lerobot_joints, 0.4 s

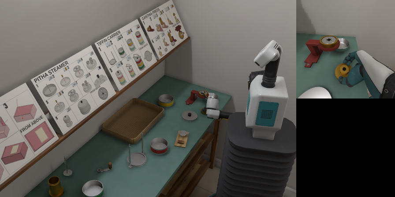R joints -15 13 113 -36 -98 135, 291 -430 34, 44 -31 -84, -58 -82 0, 47, tips 15 15 125, 24 77 125, 6 77 123, -10 40 62, -22 39 56. Torso joints 369. Base. Camera 293 1546 1457, 17 -80 -57, -98 -21 0
{"j1.pos": -14.9, "j2.pos": 12.7, "j3.pos": 113.1, "j4.pos": -35.8, "j5.pos": -97.9, "j6.pos": 135.1, "grip.pos": 49, "thumb_x.pos": 15.1, "thumb_y.pos": 15.3, "thumb_z.pos": 124.5, "index_x.pos": 23.8, "index_y.pos": 77.3, "index_z.pos": 125.4, "middle_x.pos": 6.5, "middle_y.pos": 77.4, "middle_z.pos": 123.3, "ring_x.pos": -9.8, "ring_y.pos": 39.5, "ring_z.pos": 62.0, "little_x.pos": -21.9, "little_y.pos": 39.5, "little_z.pos": 55.6, "t1.pos": 369.0, "forward.pos": 0.0, "left.pos": 0.0, "turn_left.pos": 0.0}

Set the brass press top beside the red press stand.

{"j1.pos": -15.1, "j2.pos": 13.0, "j3.pos": 117.4, "j4.pos": -35.7, "j5.pos": -100.4, "j6.pos": 132.4, "grip.pos": 69, "thumb_x.pos": 15.1, "thumb_y.pos": 3.8, "thumb_z.pos": 124.5, "index_x.pos": 23.8, "index_y.pos": 90.1, "index_z.pos": 125.4, "middle_x.pos": 5.1, "middle_y.pos": 98.7, "middle_z.pos": 125.3, "ring_x.pos": -9.8, "ring_y.pos": 39.8, "ring_z.pos": 66.1, "little_x.pos": -20.7, "little_y.pos": 38.8, "little_z.pos": 59.4, "t1.pos": 368.9, "forward.pos": 0.0, "left.pos": 0.0, "turn_left.pos": 0.0}
